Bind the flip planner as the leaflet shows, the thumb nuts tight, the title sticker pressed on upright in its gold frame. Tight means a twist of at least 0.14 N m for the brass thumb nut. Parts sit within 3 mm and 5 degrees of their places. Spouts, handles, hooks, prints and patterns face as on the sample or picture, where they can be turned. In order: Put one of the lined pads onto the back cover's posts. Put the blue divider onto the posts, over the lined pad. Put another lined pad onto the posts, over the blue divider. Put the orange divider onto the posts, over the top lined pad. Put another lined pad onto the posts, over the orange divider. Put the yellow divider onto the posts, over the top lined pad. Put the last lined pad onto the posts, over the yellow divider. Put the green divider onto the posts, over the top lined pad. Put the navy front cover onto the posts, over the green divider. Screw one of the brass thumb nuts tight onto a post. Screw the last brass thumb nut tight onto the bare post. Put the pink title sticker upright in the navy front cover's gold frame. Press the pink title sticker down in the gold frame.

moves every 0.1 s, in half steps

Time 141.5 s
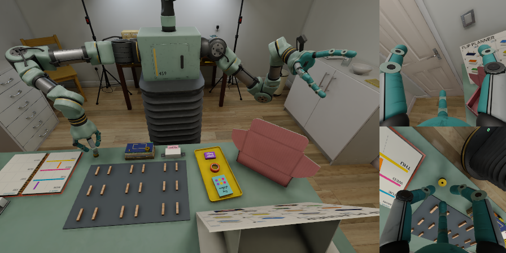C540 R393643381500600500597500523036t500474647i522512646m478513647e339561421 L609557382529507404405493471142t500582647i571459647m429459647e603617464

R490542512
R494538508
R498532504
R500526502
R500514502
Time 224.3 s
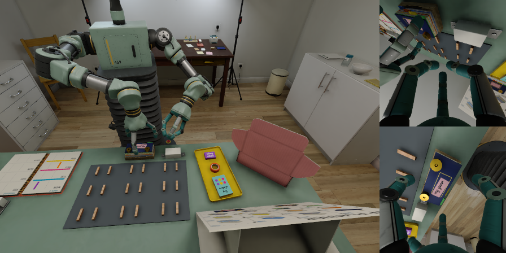C540 R444638389500600500503500600121t500433647i560535647m440535647e378556402 L478626385453560436564574522018t500517646i515491646m485491647e522624483

Rt500504500i491495500m509495500
Rt500504500i490494500m510494500
R498496502t500506500i489494500m510494500
Rt500507500i490494500m510494500
Rt500508500i490494499m510494500
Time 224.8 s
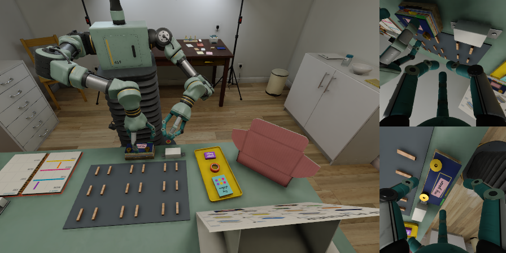C540 R444638389500600500503500600093t500441646i545526647m455526647e378556402 L478626385453560436564574522018t500517646i515491646m485491647e522624483

Rt500508500i490494495m510494496
Rt500508500i490494491m510494492
R498498502t500508500i488493487m511494487
Rt500512496i490494491m510494490
Rt500512492i490494495m510494494
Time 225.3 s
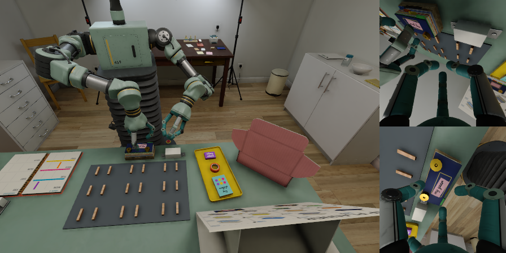C540 R444638389500600500503500600057t500455645i527516634m472516635e378556402 L478626385453560436564574522018t500517646i515491646m485491647e522624483

Rt500511490i497498499m505497498
Rt500512490i496498499m504498499
Rt500510494m503498500
Rt500508497
Rt500505499
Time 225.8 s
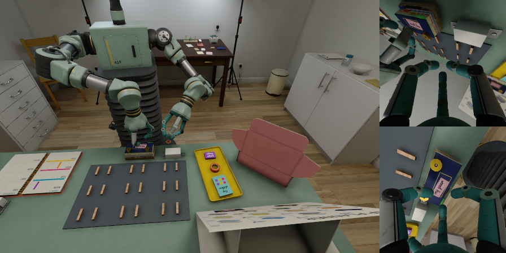C540 R444638389500600500503500600035t500473633i522513632m478512633e378556402 L478626385453560436564574522018t500517646i515491646m485491647e522624483

Rt500495502i496498499m504498498
Rt500494501i499499500m500500499
Rt500502499m500500499
Rm499501501
R498498502
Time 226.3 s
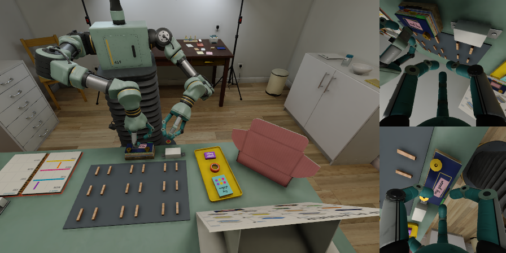C540 R444638389500600500503500600033t500474633i520511632m480511632e378556402 L478626385453560436564574522018t500517646i515491646m485491647e522624483

R498500502t500502500
Rt500501500
R498500502
R498500502
hold
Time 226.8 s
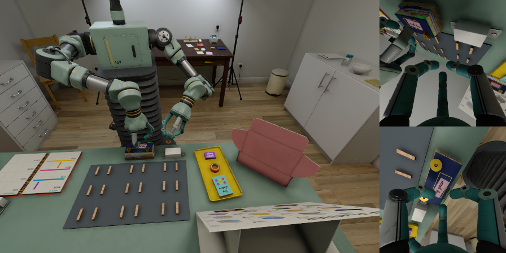C540 R444638389500600500503500600032t500476633i520511632m479512633e379556402 L478626385453560436564574522018t500517646i515491646m485491647e522624483

R496500502
R496500502
hold
R498500502
R498500502
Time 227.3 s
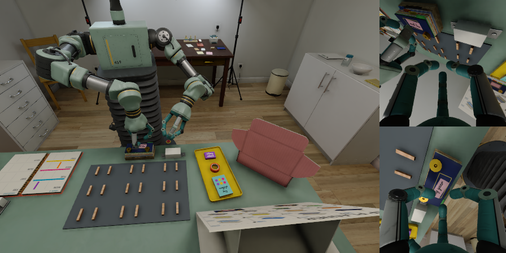C540 R444639389500600500503500600032t500476633i520511632m479512633e378557401 L478626385453560436564574522018t500517646i515491646m485491647e522624483

R498500502
R498500502
R498500502
R498500502
hold
